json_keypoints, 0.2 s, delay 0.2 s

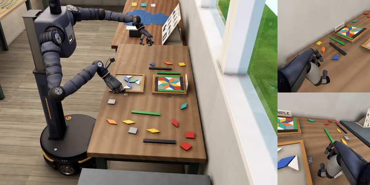R 476 -245 55, 27 23 -94, 73 -69 4, 22, tips 16 21 107, 17 72 108, 6 44 74, -10 40 66, -22 39 60. L 621 301 113, -5 -33 -94, -96 26 -4, 19, tips 17 -23 106, 17 -70 108, 6 -44 74, -10 -40 66, -22 -39 59. Base. Camera 689 -1705 1095, -5 81 -58, 100 6 0
{"right": {"points": [444.1, -271.9, 167.5, 460.7, -230.5, 54.1, 491.2, -259.2, 55.8], "thumb": [16.3, 21.0, 106.8], "index": [16.6, 72.1, 107.9], "middle": [6.1, 43.7, 73.9], "ring": [-10.1, 40.1, 66.1], "little": [-21.7, 38.9, 59.7]}, "left": {"points": [627.0, 341.3, 226.2, 602.1, 306.6, 112.4, 639.7, 296.3, 113.9], "thumb": [16.6, -23.0, 106.5], "index": [17.3, -70.1, 108.0], "middle": [6.3, -43.8, 74.0], "ring": [-9.9, -40.0, 66.0], "little": [-21.6, -39.3, 59.4]}, "base": [0.0, 0.0, 0.000]}

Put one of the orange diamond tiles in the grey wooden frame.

{"right": {"points": [427.7, -365.4, 161.5, 458.4, -333.8, 47.9, 475.4, -372.6, 49.6], "index": [16.2, 72.2, 107.8], "middle": [6.2, 43.6, 73.4], "ring": [-10.1, 40.2, 65.4], "little": [-21.1, 39.6, 58.9]}, "left": {"points": [626.9, 341.2, 225.7, 601.7, 306.7, 111.8, 639.8, 296.2, 113.4], "thumb": [16.5, -22.9, 106.5], "index": [17.4, -70.1, 107.9], "middle": [6.3, -43.8, 73.5], "ring": [-10.0, -40.0, 66.0], "little": [-21.3, -38.6, 58.8]}, "base": [-0.2, 0.0, 0.000]}
